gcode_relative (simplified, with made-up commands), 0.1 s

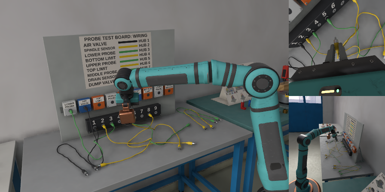R 742 190 167, 27 -35 -90, -78 -62 0, 13. Base. Camera 12 948 582, 61 -74 -30, -78 -62 -5

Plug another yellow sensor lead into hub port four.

G91 G1 X14.5 Y-4.0 Z-15.5 A-0.3 B-0.2 C5.1 S0.0
